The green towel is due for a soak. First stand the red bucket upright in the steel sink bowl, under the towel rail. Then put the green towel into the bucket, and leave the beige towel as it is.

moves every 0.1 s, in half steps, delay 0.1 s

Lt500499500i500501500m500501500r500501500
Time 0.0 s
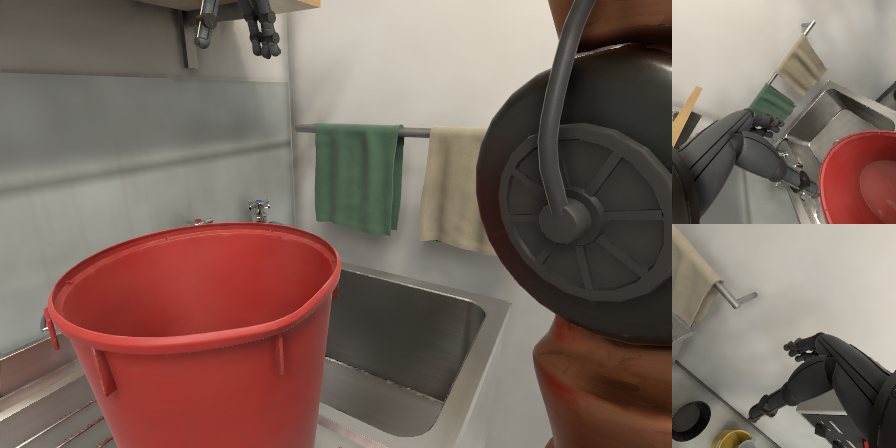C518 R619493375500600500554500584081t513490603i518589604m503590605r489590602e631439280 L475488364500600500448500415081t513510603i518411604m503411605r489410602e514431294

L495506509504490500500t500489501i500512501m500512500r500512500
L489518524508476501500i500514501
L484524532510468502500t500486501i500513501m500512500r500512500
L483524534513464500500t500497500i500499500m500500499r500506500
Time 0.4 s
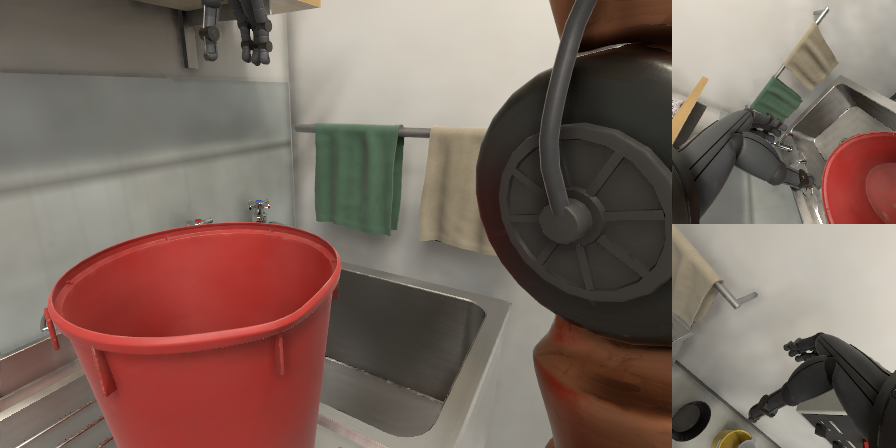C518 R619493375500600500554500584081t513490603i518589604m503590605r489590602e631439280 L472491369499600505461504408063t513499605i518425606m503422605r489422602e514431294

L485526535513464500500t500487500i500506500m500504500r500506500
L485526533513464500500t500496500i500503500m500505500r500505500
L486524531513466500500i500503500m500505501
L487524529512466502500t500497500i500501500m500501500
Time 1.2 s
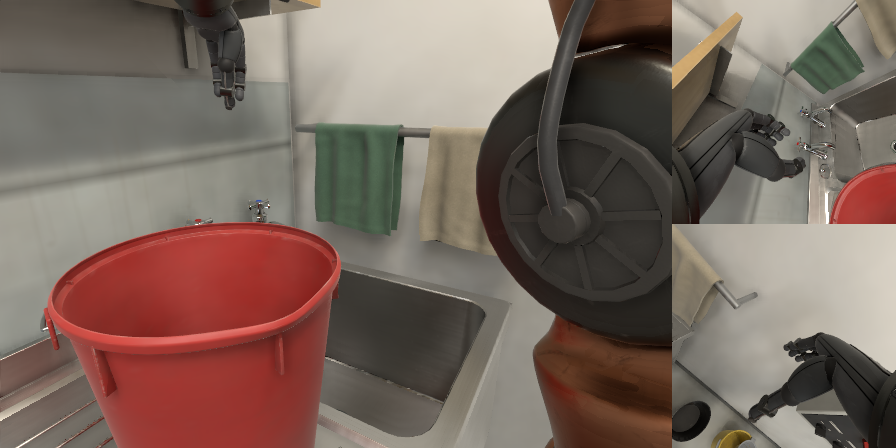C518 R619493375500600500554500584081t513490603i518589604m503590605r489590602e631439280 L466503383491598520514521403046t513488605i518429606m503428605r490429602e514431295

L493522523510466502500
L496520518510470502500
L497520514508472501500
L499520515508470501500
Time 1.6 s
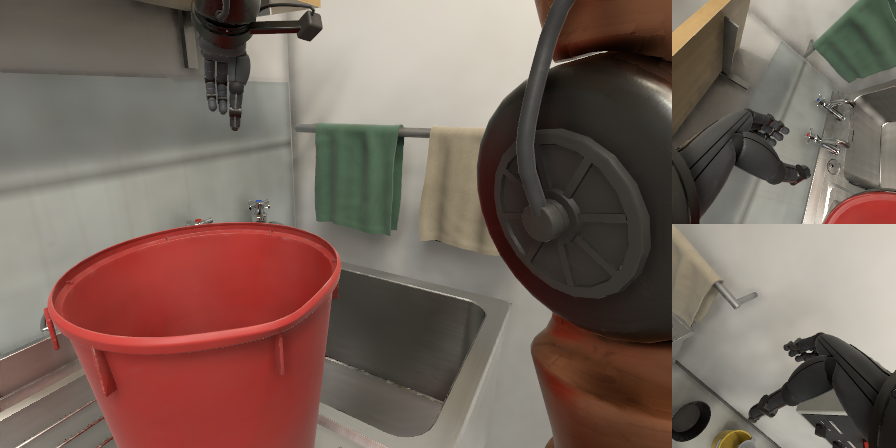C518 R619493375500600500554500584081t513490603i518589604m503590605r489590602e631439280 L465508388485596524537528411051t513492605i518429606m503429605r490429602e510432295

L499520515508468501500
L501522513508466501500
L503524514507466503500
L508524512507464503500
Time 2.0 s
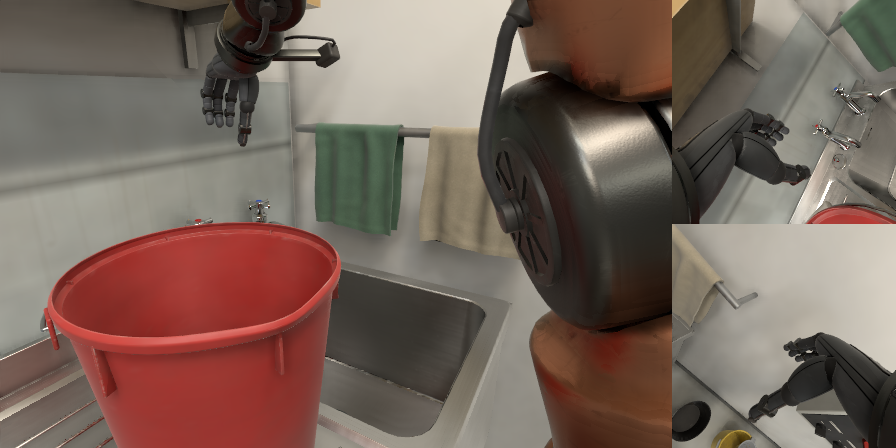C518 R619493375500600500554500584081t513490603i518589604m503590605r489590602e631439280 L465513391478594524557533425051t513492605i518429606m503429605r490429602e505434299

L510524508507464503500
L509522504508464501500
L511524500506464500500
L517524496504464501500
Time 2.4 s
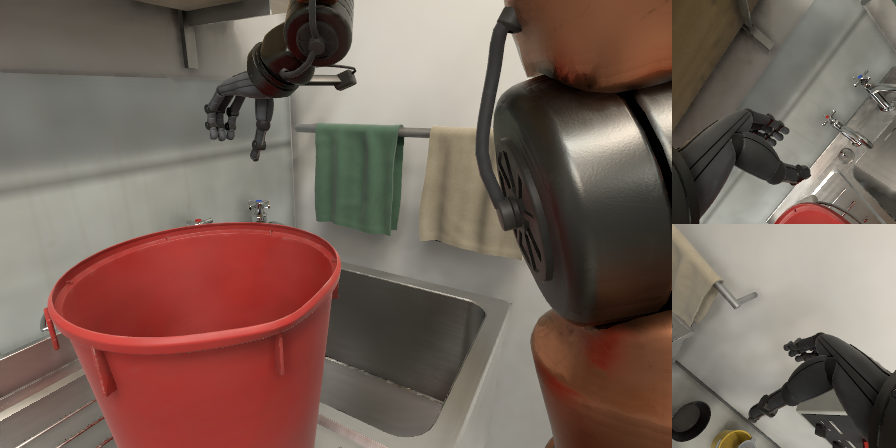C518 R619493375500600500554500584081t513490603i518589604m503590605r489590602e631439280 L466518392470593522575537446051t513492605i518429606m503429605r490429602e507435309

L522522491504464501500
L525522486504462501500
L526522482504462501500
L532520478502464501500
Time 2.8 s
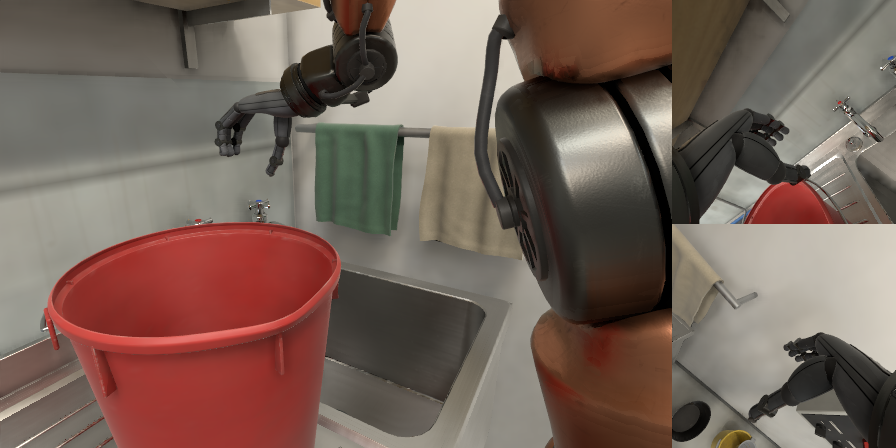C518 R619493375500600500554500584081t513490603i518589604m503590605r489590602e631439280 L472523389464592516587540470051t513492605i518429606m503429605r490429602e510436319

L535518470500464500500
L539516464501462498500
L543516459501462498500
L547516454498464499500
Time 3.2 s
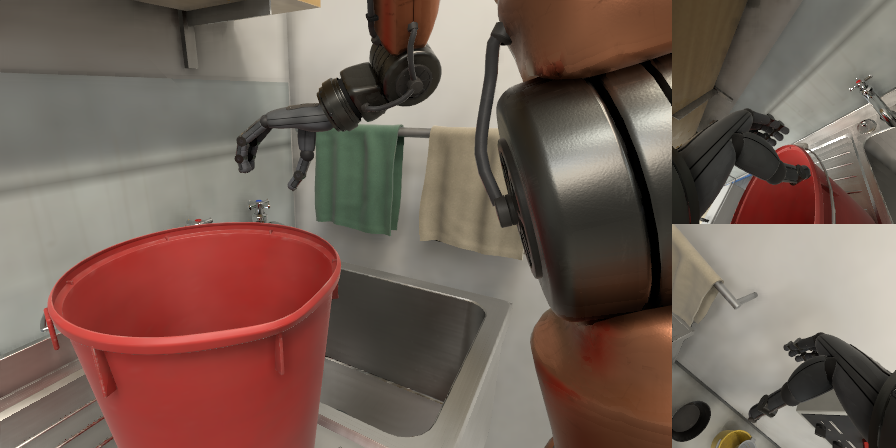C518 R619493375500600500554500584081t513490603i518589604m503590605r489590602e631439280 L480527381461592506592539496051t513492605i518429606m503429605r490429602e514438325

L549514448498464499500
L553510443497462497500
L555510439495462496500
L555508439497466497500
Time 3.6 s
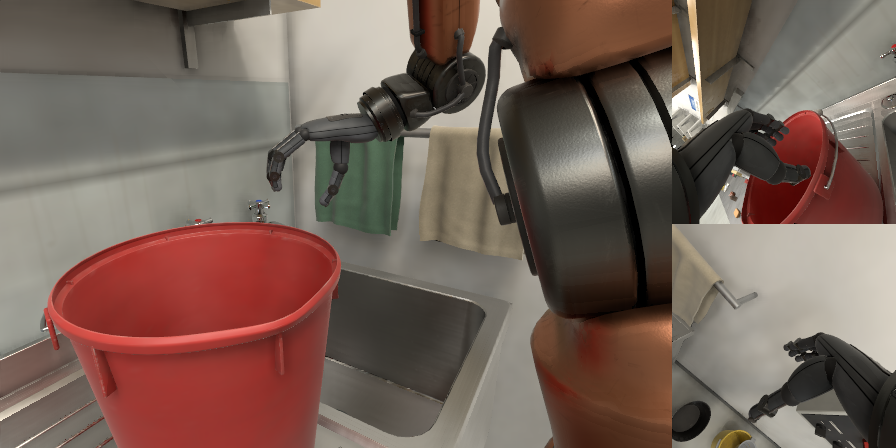C518 R619493375500600500554500584081t513490603i518589604m503590605r489590602e631439280 L492530368462592493590538522051t513492605i518429606m503429605r490429602e518439329

L549508444497468497500
L531504463496478499500
hold
L501500498
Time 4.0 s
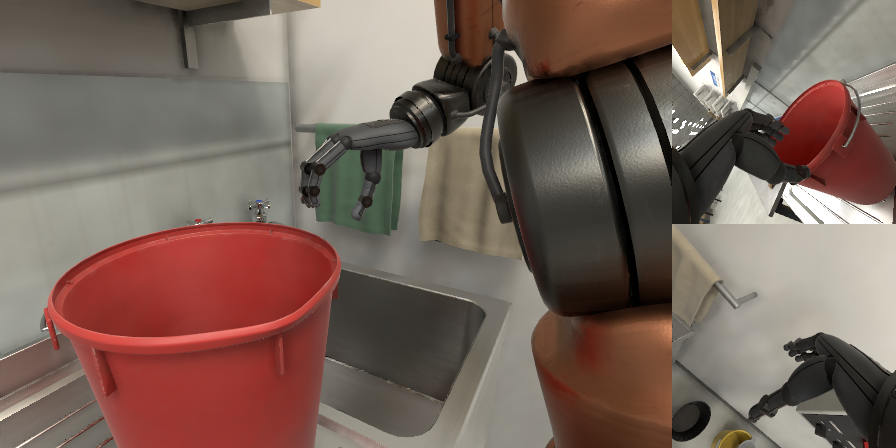C518 R619493375500600500554500584081t513490603i518589604m503590605r489590602e631439280 L499531360465592486586538535051t513492605i518429606m503429605r490429602e520439330

hold
L500502500
L496520499501500498500
L491544495
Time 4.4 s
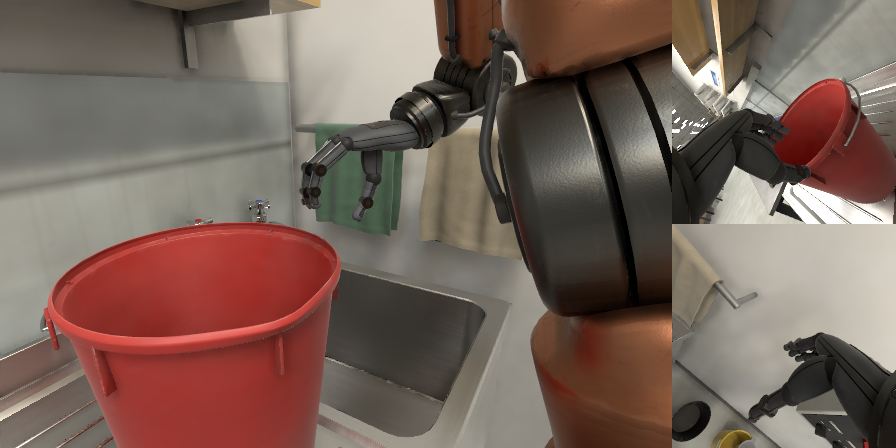C518 R619493375500600500554500584081t513490603i518589604m503590605r489590602e631439280 L499532360465593486586537535051t513492605i518429606m503429605r490429602e520439331

L488556491
L490560492t500497500i500502500m500504500r500504500
L491554495501502498500t500489500i500511500m500512500r500512500
L493544495
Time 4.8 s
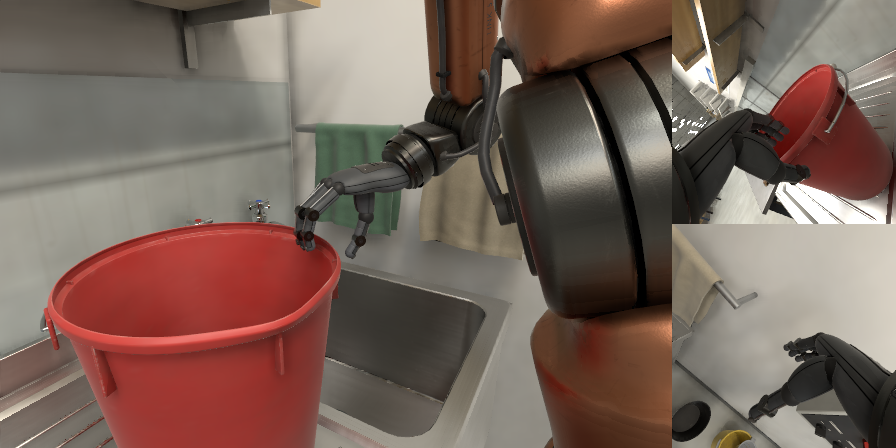C518 R619493375500600500554500584081t513490603i518589604m503590605r489590602e631439280 L497545359466593486586537535045t513490605i518432606m503433605r489433602e524444340

L493538495t500491500i500507500m500505500r500505500
L493538495i500504500m500503500r500503500
L496526499i500503499
Lt501490497i500509498m500505499
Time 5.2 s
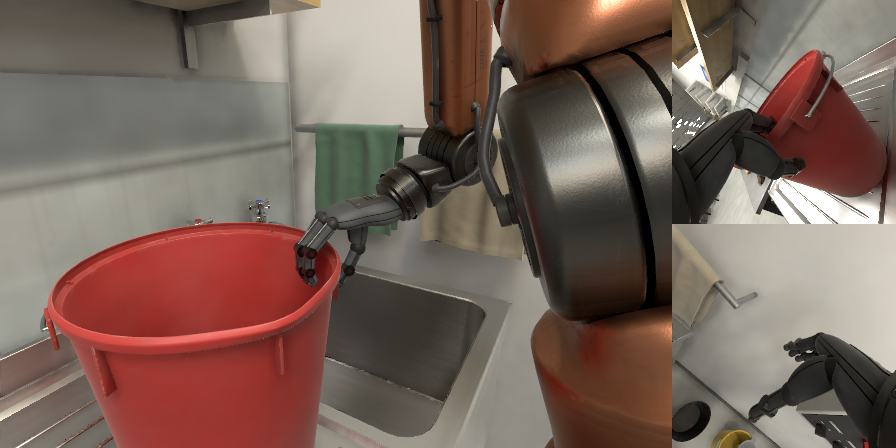C518 R619493375500600500554500584081t513490603i518589604m503590605r489590602e631439280 L495553358466593486586537534028t513481605i518440606m503440605r490440602e526448346

Lt500499500i500501500m500501500r500502500
L499498497r500501500
Li500501501m500503501r500504500
Li500505500m500505500r500505500
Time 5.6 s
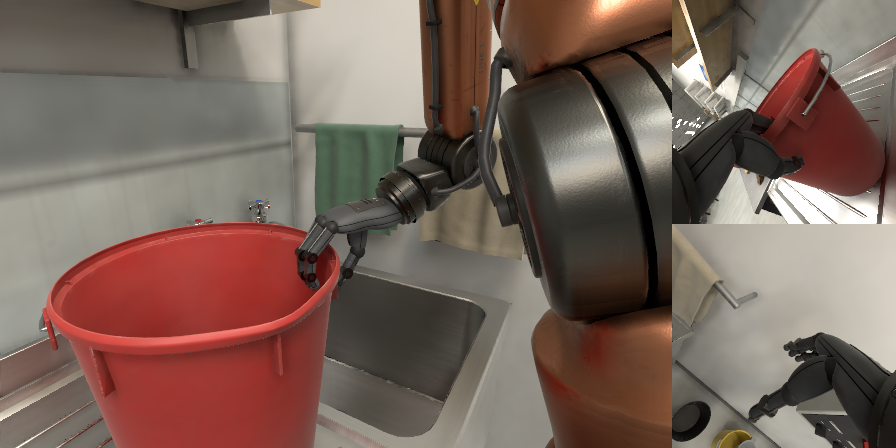C518 R619493375500600500554500584081t513490603i518589604m503590605r489590602e631439280 L495553358466593487586537534025t513480605i518442606m503442605r490442602e526448346

Lt500501500i500506500r500505500
Li500506500m500506500r500506500
Li500505500m500505500r500506500
Li500506500m500505500r500506500
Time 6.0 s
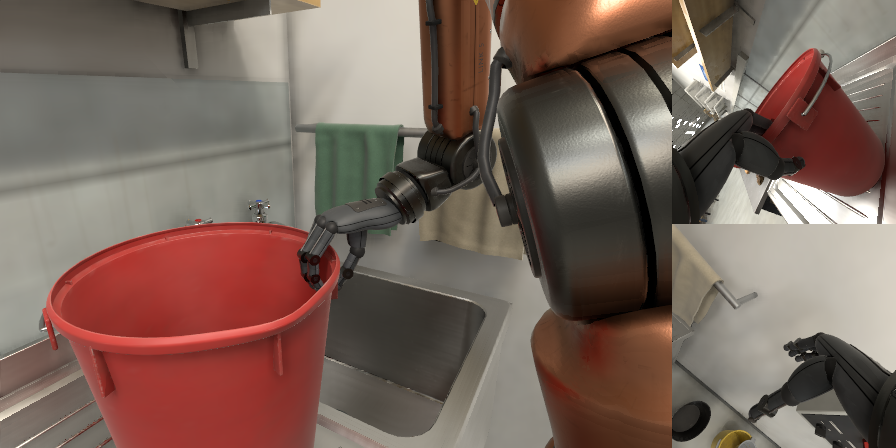C518 R619493375500600500554500584081t513490603i518589604m503590605r489590602e631439280 L495553358466593487586537534019t513481605i518450606m503449606r489449602e526448346

Li500506500m500506500r500506500
Li500506500m500505500r500504500
Li500505500m500506500r500500499
Lt500492499i500504498m500501499r500503499
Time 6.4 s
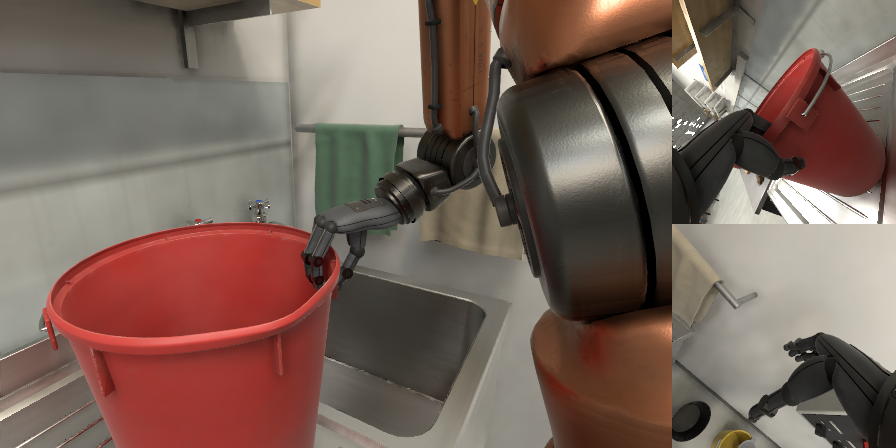C518 R619493375500600500554500584081t513490603i518589604m503590605r489590602e631439280 L495553358466593487586537534013t513481605i518455606m503455606r489452603e526448346

Lt502476493i499511494m500504497r501505498
Lt504463484i498519489m501508494r501505498
Lt505462481i498520487m501509494r501506497
Lt503470486i498518490m500508495
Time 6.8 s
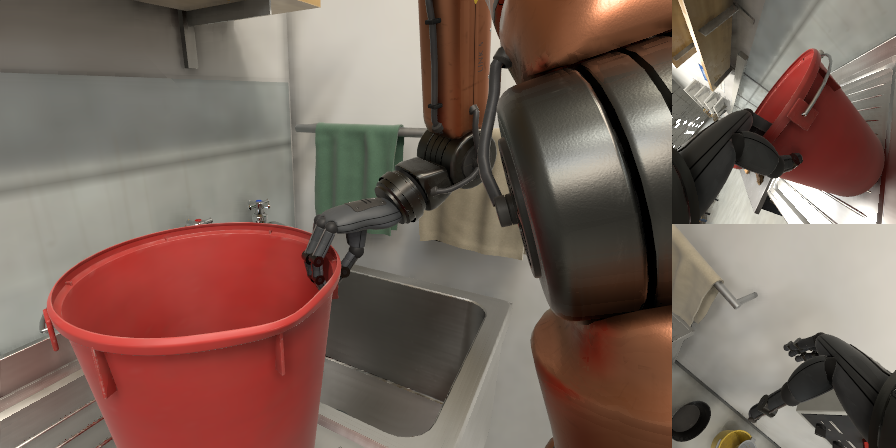C518 R619493375500600500554500584081t513490603i518589604m503590605r489590602e631439280 L495553358466593487587536534006t513475604i518457605m505456604r490453602e525448346

L500498500t502475489i498515492m499506496r500505498
L500478500496498505500t503471487i498517491m499507496
L501452498494498511500t504468483i498519489m501508495r501506498
R501498498 L501438498495500513500t504467483
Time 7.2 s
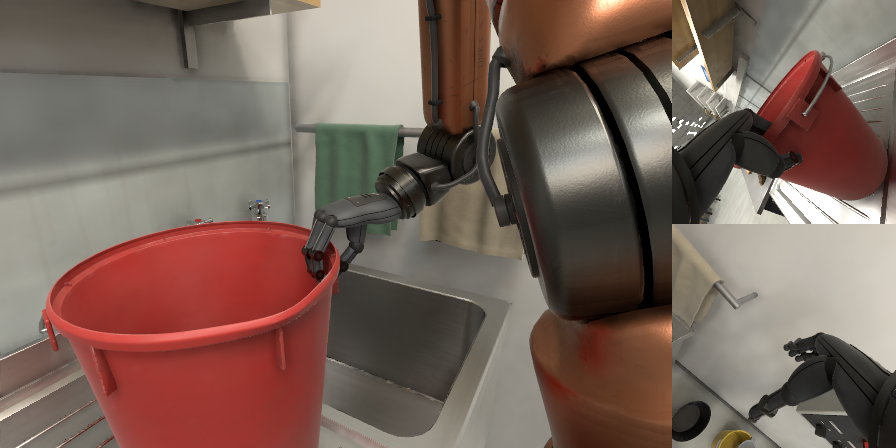C518 R619493376500600500554500584081t513490603i518589604m503590605r489590602e631439280 L495548358464592485586539534007t513475604i518457605m503455605r489452603e525446343

L499434497495498513500m501509495r501508497
L499452497496498511500t506464481i498522487m501510494r501508496
hold
L502496501
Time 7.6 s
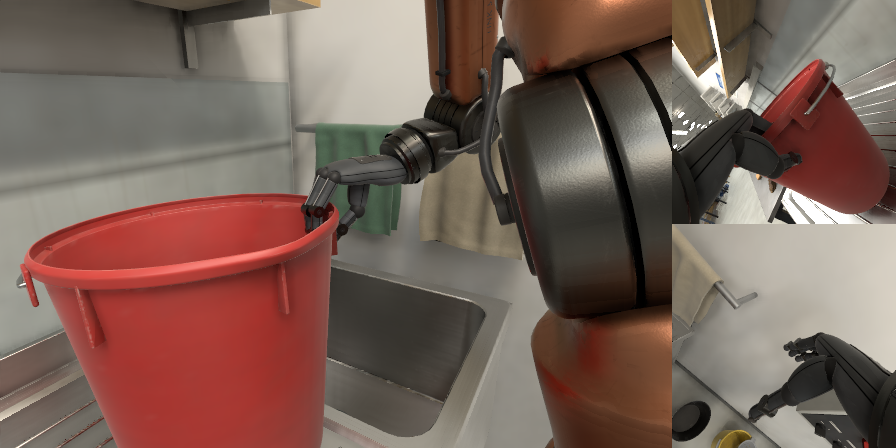C518 R619493375500600500554500584081t513490603i518589604m503590605r489590602e631439280 L495539357460590483583544534007t513475604i518456605m504456604r490453602e523443338

hold
L502496501
L516494519498508506500
L536490546500518506500
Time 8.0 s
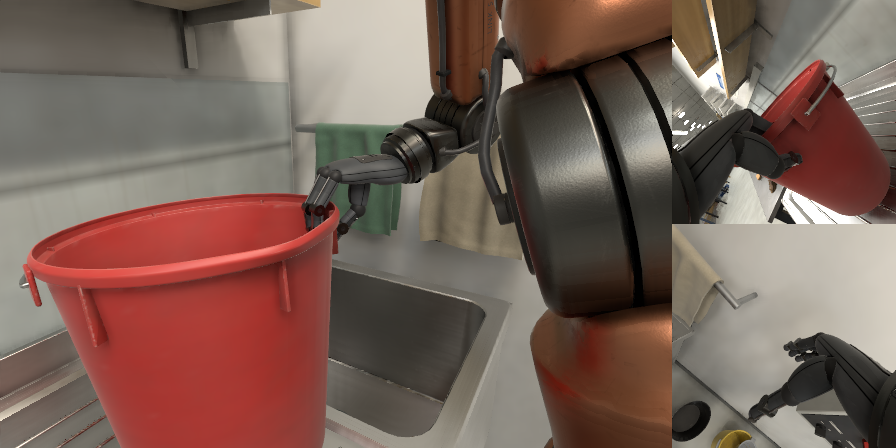C518 R619493375500600500554500584081t513490603i518589604m503590605r489590602e631439280 L496539359459590483584544532007t513475604i518456605m504456604r490453602e524443339

L552488567499526508500
L560488574498530510500t505464480r500505498
L561490576498530510500
L560490578499530508500
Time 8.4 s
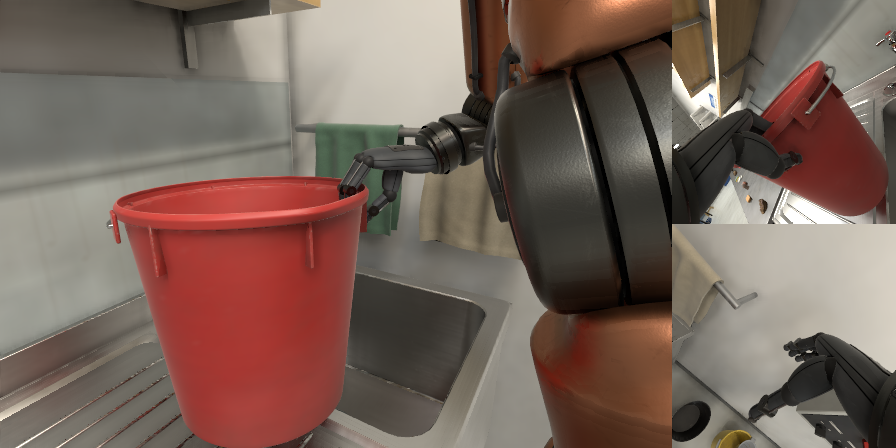C518 R619493376500600500554500584081t513490603i518589604m503590605r489590602e631439280 L508537376453588492587548514006t513475604i518456605m504456604r489453602e532446343

L560492578498530506500
L560494578498530506500
L558498578500530504500
L558500578500530504500
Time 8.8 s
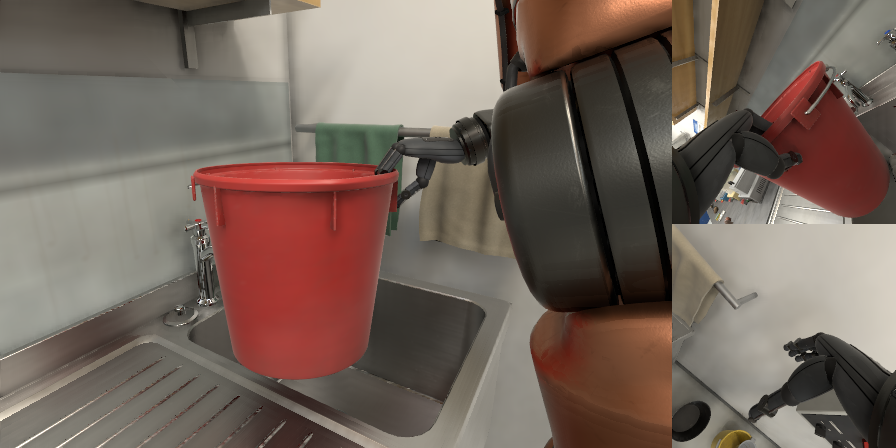C518 R619493375500600500554500584081t513490603i518589604m503590605r489590602e631439280 L521536394451587502587549494006t513475604i518456605m504456604r489453602e540450348

L557506577500532504500
L555516576501532503500
L546538566501528503500
L535558554501522503500r501507497
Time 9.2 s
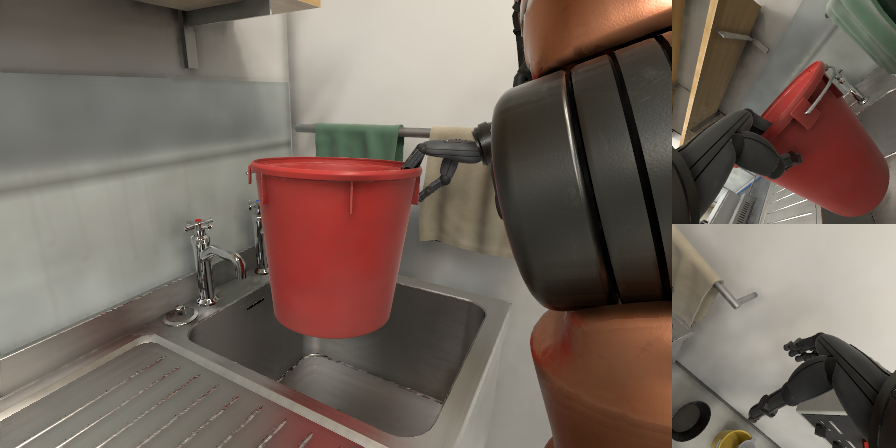C518 R619493375500600500554500584081t513490603i518589604m503590605r489590602e631439280 L533541411453587513583549474006t513475604i518456605m504456604r489453603e547457354

L523576536501512503500
L510588519
L502592507
L497592501
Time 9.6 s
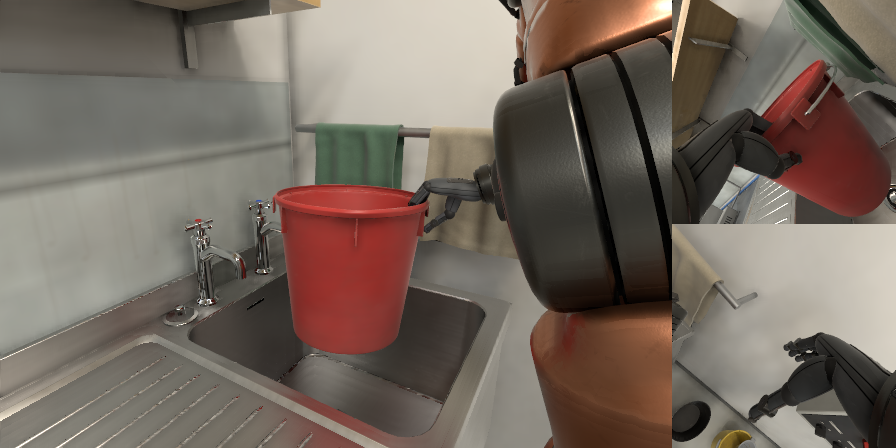C518 R619493376500600500554500584081t513490603i518589604m503590605r489590602e631439280 L536560416454587515582549469006t513475604i518456605m504456604r489453602e554471362

L494592498
L496592499
L496592500
L494592500
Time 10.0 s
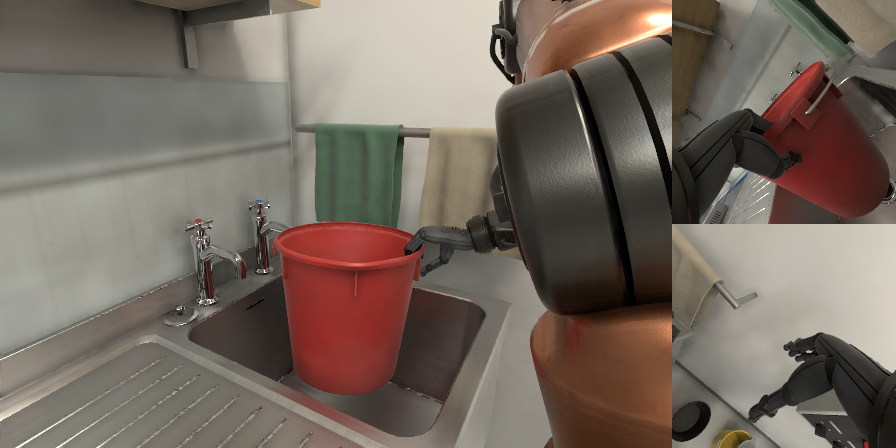C518 R619493375500600500554500584081t513490603i518589604m503590605r489590602e631439280 L535582417454587515582549469006t513475604i518456605m504456604r489453602e558487368

L494590500501500503500
L493586502500500500500
L490584503499500497500
L488580504500500496500
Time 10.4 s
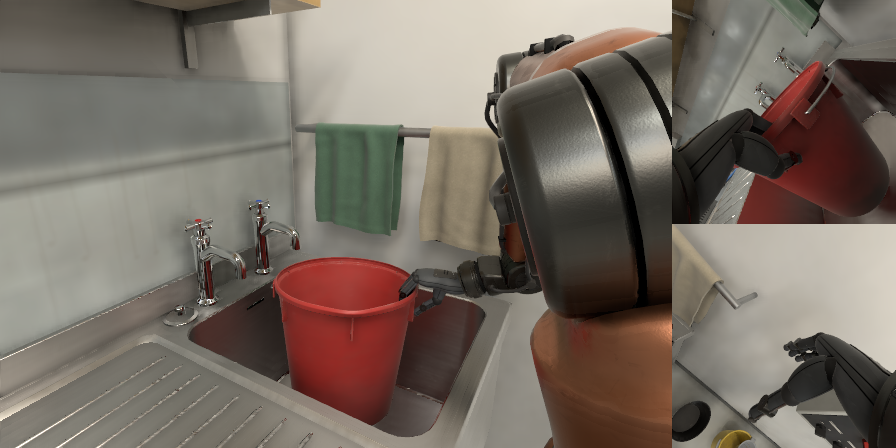C518 R619493375500600500554500584081t513490603i518589604m503590605r489590602e631439280 L533602417456588514583547469007t513475604i518456605m504456604r489453602e558505371

L488570504500500496500
L490558505500500496500
L492544504498502493500
L495532502497502490500
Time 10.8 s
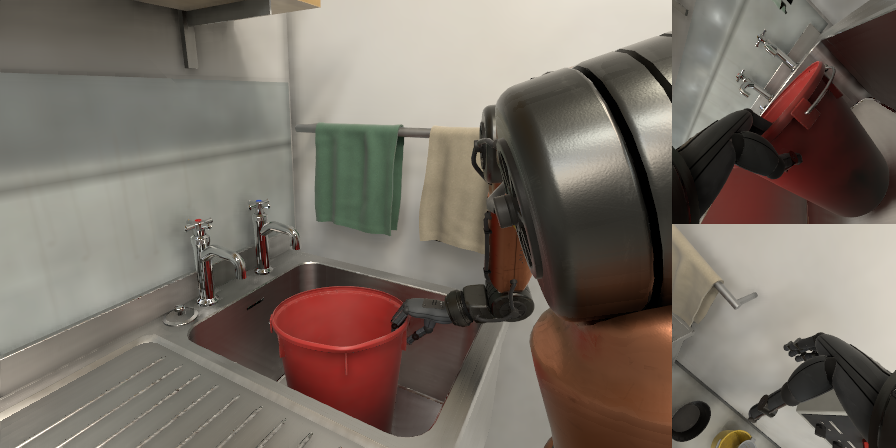C518 R619493376500600500554500584081t513490603i518589604m503590605r489590602e631439280 L531616418462591512586540468006t513475604i518456605m504456604r489453602e556516371

L496526500497500490500
L496524500497500490500
L497516501498500493500
L500506500
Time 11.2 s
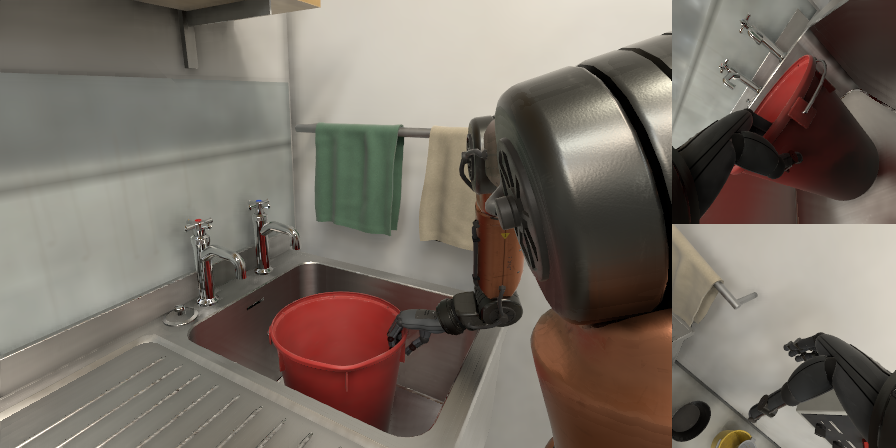C518 R619493375500600500554500584081t513490603i518589604m503590605r489590602e631439280 L530622419469594510589533467005t514475604i518457605m504457604r489455602e553519372

hold
Lt504464480i498521488m500508496r501504499
L498500499500500500500t503467484i498518491m500506497r501503499
Lt501486496i499508497m500503499r500501499
Lt500501500i500499500m500499500r500499500
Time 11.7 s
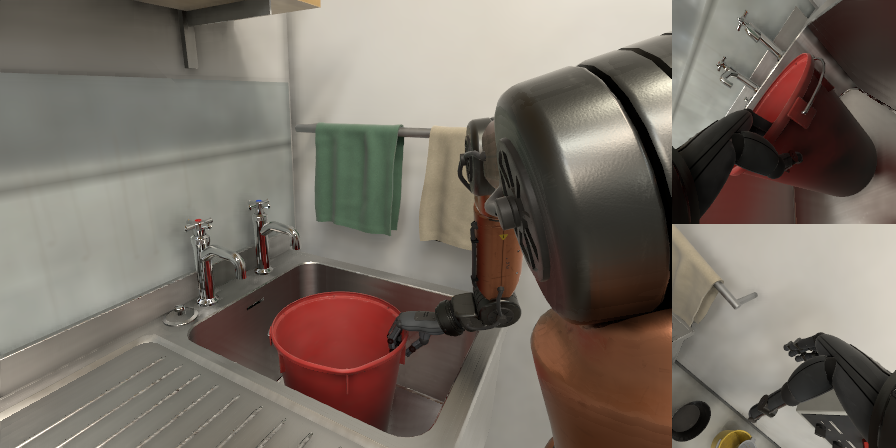C518 R619493375500600500554500584081t513490603i518589604m503590605r489590602e631439280 L530622418470595510589532468005t514474604i518457605m504457604r490455602e552519372

Lt500503500i500497500m500497500r500497500
Lt500505500i500495500m500495500r500495500
Lt500512500i500485500m500486501r500485500
Lt499507500i500484500m500486501
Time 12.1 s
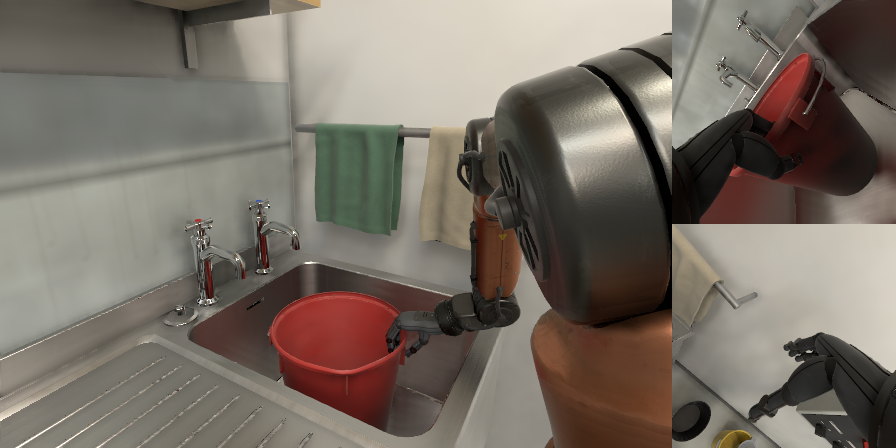C518 R619493375500600500554500584081t513490603i518589604m503590605r489590602e631439280 L530622419469595510589532467012t514478604i518454605m504453604r489451602e552519372

Lt499503500i500488500m500488501
Lm499494500r500496500
hold
hold
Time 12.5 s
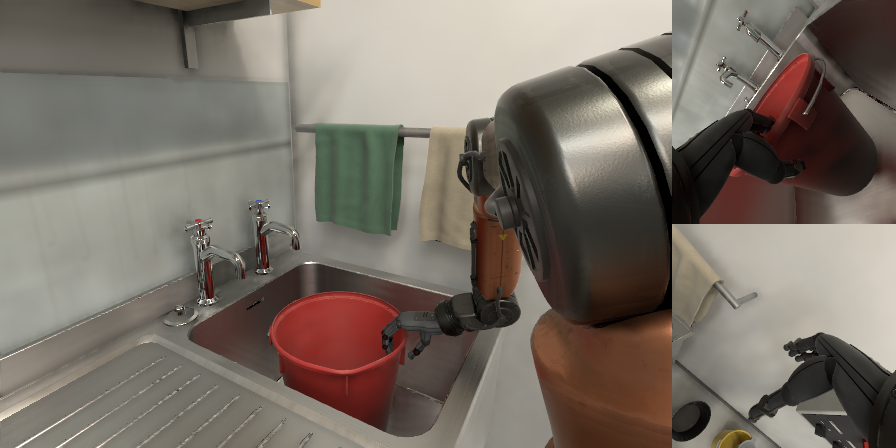C518 R619493375500600500554500584081t513490603i518589604m503590605r489590602e631439280 L530622419469595510589533467031t513483604i518439605m503439605r489439602e553519372

hold
hold
L505470498t500510500i500489500m500489500r500489500
L510442497
L511428498r500490500
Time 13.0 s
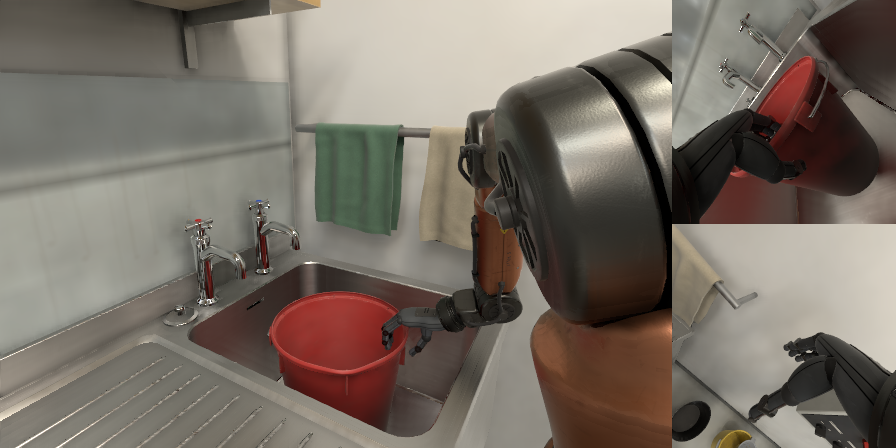C518 R619493375500600500554500584081t513490603i518589604m503590605r489590602e631439280 L531616418469595510589533467045t513489604i518432605m503432605r489431602e553512372

L508428496t500504500i500496500m500496500
L504426501499504502500
L499426508499510504500
L494424517500520506500
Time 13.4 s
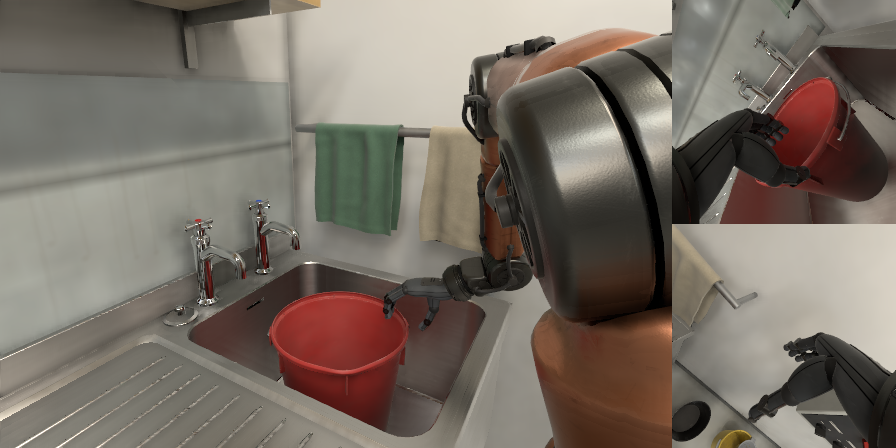C518 R619493375500600500554500584081t513490603i518589604m503590605r489590602e631439280 L532600419469594511587533464053t512493604i518428605m503428605r489427602e552497372

L487424523499530508500
L481424527498534510500
L478426530500534511500
L478426530501534509500
